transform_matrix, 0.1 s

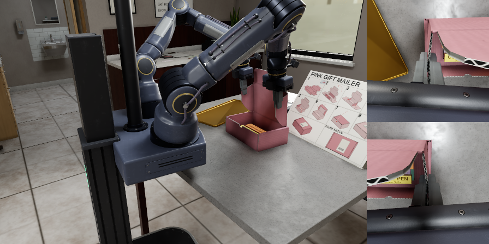R 522 -112 185, 15 1 -99, 9 -100 1, 2. L 524 113 185, 15 -1 -99, -11 -99 -1, 2. Base. Camera -245 -912 545, 38 85 -37, 91 -42 -4
right matrix: 0.984 0.093 0.149 0.522 0.093 -0.996 0.008 -0.112 0.149 0.006 -0.989 0.185; gripper: 0.002
left matrix: 0.983 -0.113 0.147 0.524 -0.113 -0.994 -0.005 0.113 0.146 -0.011 -0.989 0.185; gripper: 0.002
base: 0.000 0.000 0.000

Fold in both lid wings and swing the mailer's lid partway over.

right matrix: 0.966 -0.047 0.256 0.510 -0.046 -0.999 -0.008 -0.105 0.256 -0.004 -0.967 0.177; gripper: 0.000
left matrix: 0.967 0.027 0.253 0.512 0.029 -1.000 -0.003 0.107 0.253 0.010 -0.967 0.177; gripper: 0.000
